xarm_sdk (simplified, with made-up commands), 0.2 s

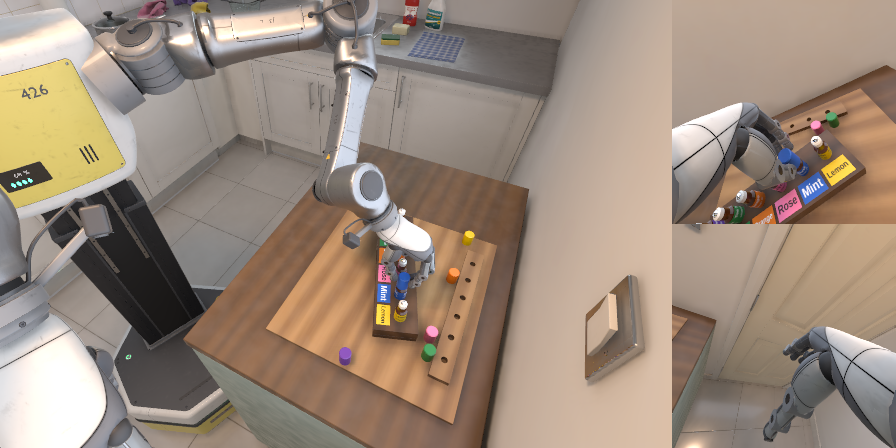R 661 -26 327, 0 0 -100, 100 0 0, 104, tips 9 -10 133, 25 112 135, 7 113 135, -11 113 131. L 623 434 109, 3 -2 -100, -79 -62 -1, 20, tips 15 -30 134, 25 -67 136, 7 -66 136, -11 -47 60. Base. Camera 843 67 699, -52 44 -73, 64 77 0
right.set_servo_cartesian([660.6, -26.1, 326.6, -179.9, 0.1, 90.0])
right.set_gripper_position(850)
right.move_thumb(8.8, -10.0, 133.1)
right.move_index(24.9, 112.2, 134.9)
right.move_middle(6.5, 112.7, 135.3)
right.move_ring(-11.4, 113.1, 131.3)
left.set_servo_cartesian([623.3, 434.3, 108.8, -179.4, -2.2, -51.8])
left.set_gripper_position(163)
left.move_thumb(15.2, -30.4, 134.2)
left.move_index(25.5, -66.6, 136.0)
left.move_middle(6.9, -66.3, 135.6)
left.move_ring(-10.7, -47.0, 60.2)
base.move(0.0, 0.0, 0.0)

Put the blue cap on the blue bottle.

right.set_servo_cartesian([660.6, -26.1, 326.6, -179.8, 0.1, 90.0])
left.set_servo_cartesian([627.2, 437.2, 119.5, -179.0, -1.6, -51.8])
left.set_gripper_position(252)
left.move_thumb(14.2, -24.4, 134.2)
left.move_index(25.5, -74.6, 136.0)
left.move_middle(6.9, -74.3, 135.6)
left.move_ring(-10.7, -46.0, 63.2)
base.move(0.2, 0.1, 0.0)
